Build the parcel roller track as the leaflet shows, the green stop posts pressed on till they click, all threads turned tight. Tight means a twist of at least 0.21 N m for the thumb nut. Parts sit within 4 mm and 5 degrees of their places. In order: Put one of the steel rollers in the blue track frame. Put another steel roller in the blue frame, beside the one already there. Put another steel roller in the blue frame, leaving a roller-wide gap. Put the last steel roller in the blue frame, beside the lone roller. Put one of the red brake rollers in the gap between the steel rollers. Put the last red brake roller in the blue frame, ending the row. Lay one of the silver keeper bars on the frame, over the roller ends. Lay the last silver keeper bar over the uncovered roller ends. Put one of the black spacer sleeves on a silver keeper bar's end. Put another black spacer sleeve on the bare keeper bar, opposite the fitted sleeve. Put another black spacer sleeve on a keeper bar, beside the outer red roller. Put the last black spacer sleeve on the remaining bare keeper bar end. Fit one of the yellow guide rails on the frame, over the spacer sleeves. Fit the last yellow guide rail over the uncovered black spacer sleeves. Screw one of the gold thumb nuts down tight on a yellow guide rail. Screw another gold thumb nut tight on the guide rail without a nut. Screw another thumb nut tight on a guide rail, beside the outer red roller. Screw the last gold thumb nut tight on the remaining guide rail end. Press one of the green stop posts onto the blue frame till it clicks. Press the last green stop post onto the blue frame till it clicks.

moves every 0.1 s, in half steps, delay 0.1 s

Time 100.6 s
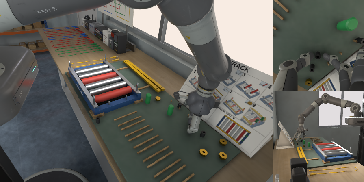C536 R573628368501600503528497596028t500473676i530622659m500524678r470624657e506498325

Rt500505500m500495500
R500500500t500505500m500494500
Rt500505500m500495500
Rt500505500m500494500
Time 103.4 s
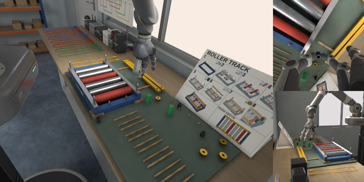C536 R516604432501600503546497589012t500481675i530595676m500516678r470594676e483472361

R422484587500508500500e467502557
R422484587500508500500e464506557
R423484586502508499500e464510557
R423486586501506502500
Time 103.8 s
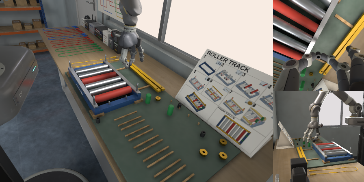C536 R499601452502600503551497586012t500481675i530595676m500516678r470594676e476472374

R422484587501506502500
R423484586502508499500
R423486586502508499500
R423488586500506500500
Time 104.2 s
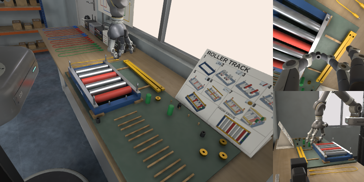C536 R482598471502600503556497583012t500481675i530595677m500516678r470594676e467476386

R428492582500504500500
R439502567503504500500
R455512549
R476524528
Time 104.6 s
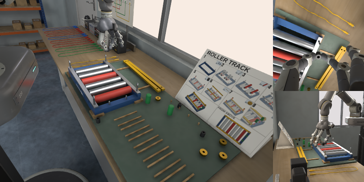C536 R466597489502600503559497581012t500481675i530595677m500516678r470594676e457483399

R493530511
R500520500
hold
hold
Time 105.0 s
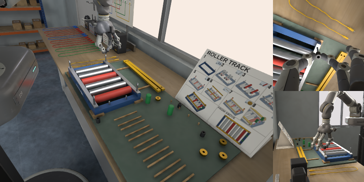C536 R463602492502600503559496580012t500481675i530595677m500516678r470594676e456488402

R500500500500500500500
hold
hold
R499500498
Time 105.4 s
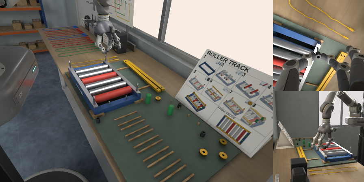C536 R463602492502600503559496580012t500481675i530595677m500516678r470594676e456488402

R499504498
hold
R500506500
R500508500502500499500
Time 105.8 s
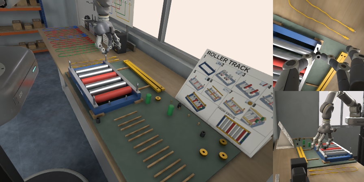C536 R463602492502600503559496580012t500481675i530595677m500516678r470594676e456488402

R499510498
R499508498
R500510500
R500510500
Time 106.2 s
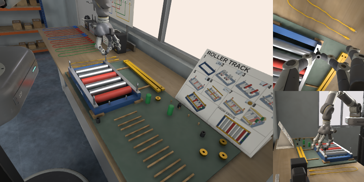C536 R463604492502600504559496580012t500481675i530595677m500516678r470594676e456488403

R500510500
R500510500
R500510500
R500510500
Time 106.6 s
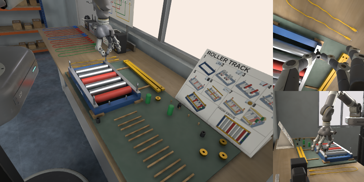C536 R463607492502600504559496580012t500481675i530595677m500516678r470594676e456490403

R502510499
R500510497
R499510498
R500510500
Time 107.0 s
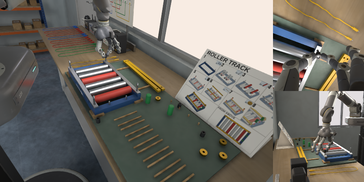C536 R463609492502600504559496580012t500481675i530595677m500516678r470594676e456491404

R500510500
R500510500
R500510500
R500508500
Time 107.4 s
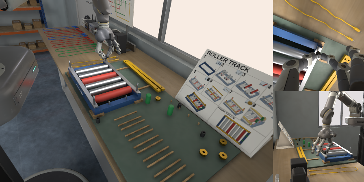C536 R463612492502600504559496580012t500481675i530595677m500516678r470594676e456492404

R502510499e507510502
R502510499
R499510498
R499510498
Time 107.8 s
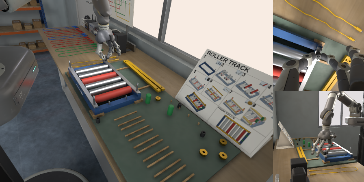C536 R463614492502600504559496580012t500481675i530595677m500516677r470594676e457494405

R500510500
R500506500
hold
hold
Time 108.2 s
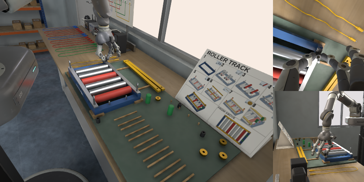C536 R463616492502600504559496580012t500481675i530595677m500516677r470594676e457495405

hold
R500500500500502500500t500505498m500492497
Rt500500501m500499500
Rt500498500m500501500
Rt500497500m500502500
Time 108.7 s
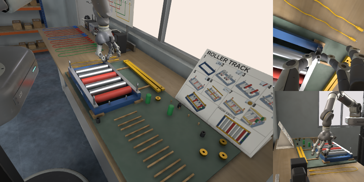C536 R463616492502600504560495580012t500481675i530595677m500516678r470594676e457495405

Rt500496499m500503499
Rt500494500i500509496m500506500r500509496
Rt500496500i500517491r500519490
Ri500521487r500518490
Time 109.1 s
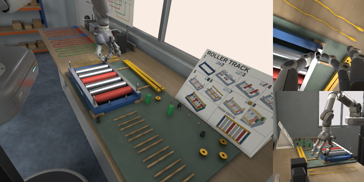C536 R463616492502600504560496580023t500475675i530600674m500521678r470599674e457495405

R500496500i500518487m500502500r500516490
R500482500r500512491
R500466497i500508493r500509492
R500446497500498500500i500505496r500506495
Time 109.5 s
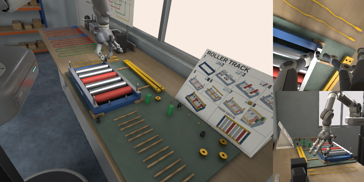C536 R463613492503600504560495580027t500474676i530620661m500524678r470620661e457494405

R501434492498492501500r500504497
R503438469498484501500
R506452442500472500500
R510472416500456500500
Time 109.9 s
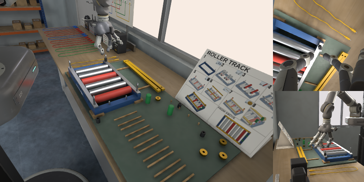C536 R463600488502600504552495585027t500474676i530625657m500524678r470625657e457485400

R510490397497446500500e538444431
R510500389497442500500
R510504389498440501500i500500499
R509506387498438501500
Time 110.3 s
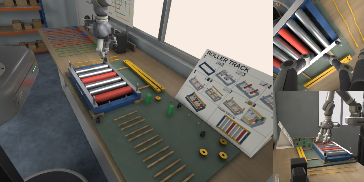C536 R465598465501600505513495599027t500474676i530624658m500524678r470625657e464471385

R511506386497438500500i500501499
R511506386497440500500
R509506387497440503500
R510506389497440503500e526480423
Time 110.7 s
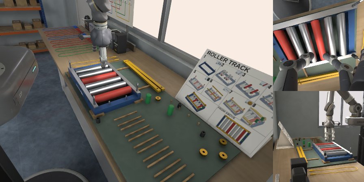C536 R467599440499600505466495594027t500474676i530625656m500524678r470625657e470462368

R512506387497440500500e522480424
R510506389497440500500
R510506389498440501500
R509506387498440501500
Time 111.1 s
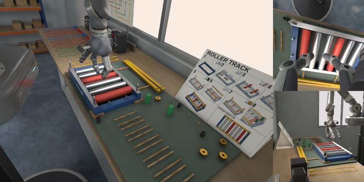C536 R469600415498600503427496568027t500474676i530625657m500524678r470625657e474457351

R512506387499440498500
R509506387497440500500
R509508390498440501500
R510514394498444501500
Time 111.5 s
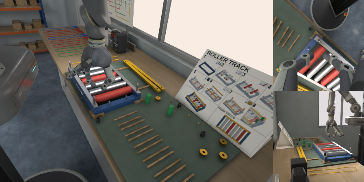C536 R471601393497600502406497533027t500474676i530625657m500524678r470625657e473452334

R508522401499452498500
R506538430499468498500
R503550458497482500500e531526503
R501550483
